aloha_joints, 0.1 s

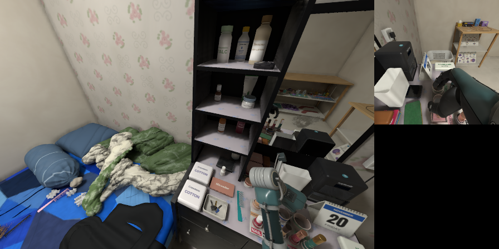R joints -4 15 28 126 -38 -116 112, 290 -505 439, 32 -49 -81, -85 -53 -1, 37, tips 15 21 125, 23 73 126, 6 73 126, -10 41 66, -21 39 60. Torso joints 698. Base. Head -15 34. Camera 137 -28 978, 80 -21 -56, -26 -97 0
[-0.066, 0.256, 0.487, 2.191, -0.669, -2.018, 1.958, 0.38, 0.015, 0.021, 0.125, 0.023, 0.073, 0.126, 0.006, 0.073, 0.126, -0.010, 0.041, 0.066, -0.021, 0.039, 0.060, 0.698, 0.000, 0.000, 0.000, -0.262, 0.593]

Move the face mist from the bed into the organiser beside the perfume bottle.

[-0.064, 0.256, 0.487, 2.191, -0.670, -2.020, 1.957, 0.38, 0.016, 0.020, 0.124, 0.023, 0.073, 0.126, 0.006, 0.073, 0.126, -0.010, 0.041, 0.066, -0.021, 0.039, 0.060, 0.698, -0.003, 0.002, 0.112, -0.262, 0.593]
